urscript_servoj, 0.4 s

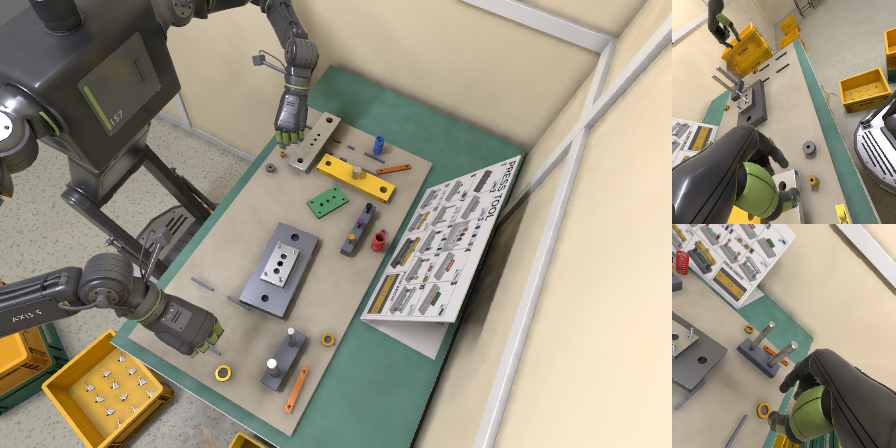R joints 65 75 -64 121 61 -67 44, 461 -304 175, 0 0 -100, 100 9 0, 14, tips 15 26 125, 15 67 125, 6 43 74, -10 41 66, -21 39 60. L joints 14 70 -25 127 90 -62 -37, 326 224 87, 0 0 -100, -25 97 0, 15, tips 15 -25 125, 15 -68 125, 7 -43 74, -10 -40 66, -21 -39 60. Torso joints 474. Base. Camera 719 -380 972, -16 44 -88, 89 46 7
servoj([1.1361, 1.3020, -1.1162, 2.1153, 1.0589, -1.1682, 0.7612]) # right
rq_move(217) # right
set_thumb([0.015, 0.026, 0.125]) # right
set_index([0.015, 0.067, 0.125]) # right
set_middle([0.006, 0.043, 0.074]) # right
set_ring([-0.010, 0.041, 0.066]) # right
set_little([-0.021, 0.039, 0.060]) # right
servoj([0.2373, 1.2242, -0.4409, 2.2122, 1.5635, -1.0876, -0.6486]) # left
rq_move(214) # left
set_thumb([0.015, -0.025, 0.125]) # left
set_index([0.015, -0.068, 0.125]) # left
set_middle([0.007, -0.043, 0.074]) # left
set_ring([-0.010, -0.040, 0.066]) # left
set_little([-0.021, -0.039, 0.060]) # left
set_torso([0.474])
set_base([0.000, 0.000, 0.0000])

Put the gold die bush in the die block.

servoj([1.1246, 1.3545, -1.1056, 2.0887, 1.1010, -1.1274, 0.7022]) # right
set_thumb([0.015, 0.025, 0.125]) # right
servoj([0.2093, 1.1804, -0.4896, 2.1853, 1.5357, -1.0844, -0.7525]) # left
set_middle([0.006, -0.043, 0.074]) # left
set_base([0.000, 0.000, 0.0001])
